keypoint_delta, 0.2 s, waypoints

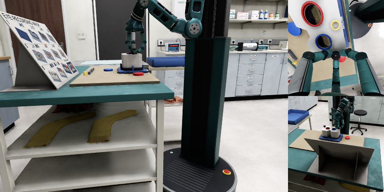R -45 26 1033, 1 100 0, 79 -1 -61, 23, tips 0 -20 151, 17 10 151, -17 10 152. Base. Camera 1014, 0 26 97, 100 1 0

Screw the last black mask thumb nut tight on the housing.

R500500500513500487487500515t500508497i488493494m513493494 B500500500
